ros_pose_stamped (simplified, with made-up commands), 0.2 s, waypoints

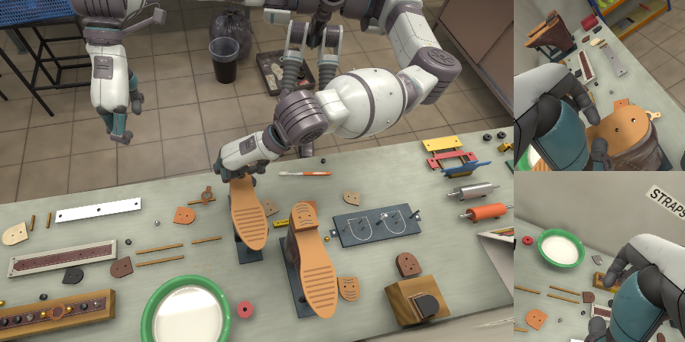R 854 -458 375, 0 0 -100, 100 5 0, 30, tips 24 24 133, 24 93 135, 9 54 92. L 864 -221 231, -1 0 -100, -32 95 0, 11, tips 24 -34 134, 27 -77 135, 8 -54 93. Base. Camera 1247 -159 909, -51 -3 -86, -12 99 3
right_pose: {position: {x: 0.8540, y: -0.4582, z: 0.3753}, orientation: {x: -0.688, y: -0.725, z: -0.001, w: 0.001}}
right_gripper: {position: 0.0297}
right_thumb: {thumb_x: 0.0238, thumb_y: 0.0236, thumb_z: 0.1330}
right_index: {index_x: 0.0244, index_y: 0.0930, index_z: 0.1349}
right_middle: {middle_x: 0.0085, middle_y: 0.0544, middle_z: 0.0925}
left_pose: {position: {x: 0.8640, y: -0.2211, z: 0.2311}, orientation: {x: 0.161, y: -0.987, z: 0.000, w: 0.003}}
left_gripper: {position: 0.0108}
left_thumb: {thumb_x: 0.0242, thumb_y: -0.0343, thumb_z: 0.1336}
left_index: {index_x: 0.0267, index_y: -0.0765, index_z: 0.1355}
left_middle: {middle_x: 0.0085, middle_y: -0.0543, middle_z: 0.0929}
base: {forward: 0.0000, left: 0.0000, turn_left: 0.000}

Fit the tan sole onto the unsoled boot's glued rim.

right_pose: {position: {x: 0.8540, y: -0.4581, z: 0.3748}, orientation: {x: -0.688, y: -0.725, z: -0.001, w: 0.001}}
right_gripper: {position: 0.0300}
right_thumb: {thumb_x: 0.0239, thumb_y: 0.0223, thumb_z: 0.1338}
right_index: {index_x: 0.0241, index_y: 0.0930, index_z: 0.1348}
right_middle: {middle_x: 0.0085, middle_y: 0.0545, middle_z: 0.0926}
left_pose: {position: {x: 0.8640, y: -0.2211, z: 0.2251}, orientation: {x: 0.161, y: -0.987, z: 0.000, w: 0.003}}
left_gripper: {position: 0.0050}
left_thumb: {thumb_x: 0.0242, thumb_y: -0.0383, thumb_z: 0.1336}
left_index: {index_x: 0.0267, index_y: -0.0715, index_z: 0.1355}
left_middle: {middle_x: 0.0085, middle_y: -0.0540, middle_z: 0.0913}
base: {forward: 0.0000, left: 0.0002, turn_left: 0.000}
